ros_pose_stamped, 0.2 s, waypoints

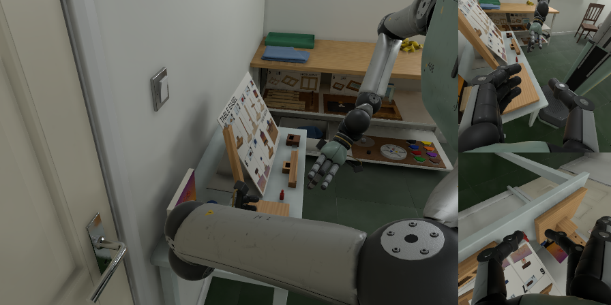R 315 -176 74, 49 53 -70, 0 80 60, 35, tips 0 -28 145, 23 100 132, 0 25 147, -23 103 129. L 437 152 225, -39 -84 -37, -91 41 1, 46, tips 0 33 145, 23 -31 147, 0 -31 147, -23 -31 147. Base. Camera 409 691 727, 16 -83 -54, -98 -19 0
right_pose: {position: {x: 0.3154, y: -0.1764, z: 0.0740}, orientation: {x: 0.082, y: 0.917, z: 0.309, w: 0.237}}
right_gripper: {position: 0.0354}
right_thumb: {thumb_x: 0.0000, thumb_y: -0.0282, thumb_z: 0.1451}
right_index: {index_x: 0.0230, index_y: 0.0998, index_z: 0.1317}
right_middle: {middle_x: 0.0000, middle_y: 0.0249, middle_z: 0.1466}
right_ring: {ring_x: -0.0230, ring_y: 0.1026, ring_z: 0.1291}
left_pose: {position: {x: 0.4371, y: 0.1516, z: 0.2251}, orientation: {x: 0.451, y: -0.693, z: 0.299, w: 0.476}}
left_gripper: {position: 0.0460}
left_thumb: {thumb_x: 0.0000, thumb_y: 0.0328, thumb_z: 0.1453}
left_index: {index_x: 0.0230, index_y: -0.0306, index_z: 0.1470}
left_middle: {middle_x: 0.0000, middle_y: -0.0308, middle_z: 0.1468}
left_ring: {ring_x: -0.0230, ring_y: -0.0310, ring_z: 0.1467}
base: {forward: 0.0000, left: 0.0000, turn_left: 0.000}

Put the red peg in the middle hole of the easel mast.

right_pose: {position: {x: 0.3311, y: -0.1813, z: 0.0732}, orientation: {x: -0.013, y: 0.940, z: 0.242, w: 0.238}}
right_gripper: {position: 0.0353}
right_thumb: {thumb_x: 0.0000, thumb_y: -0.0272, thumb_z: 0.1453}
right_index: {index_x: 0.0230, index_y: 0.1032, index_z: 0.1284}
right_middle: {middle_x: 0.0000, middle_y: 0.0258, middle_z: 0.1468}
right_ring: {ring_x: -0.0230, ring_y: 0.1028, ring_z: 0.1295}
left_pose: {position: {x: 0.4373, y: 0.1517, z: 0.2250}, orientation: {x: 0.451, y: -0.693, z: 0.300, w: 0.477}}
left_gripper: {position: 0.0462}
left_index: {index_x: 0.0230, index_y: -0.0307, index_z: 0.1470}
left_middle: {middle_x: 0.0000, middle_y: -0.0313, middle_z: 0.1467}
left_ring: {ring_x: -0.0230, ring_y: -0.0318, ring_z: 0.1466}
base: {forward: 0.0000, left: 0.0001, turn_left: 0.000}
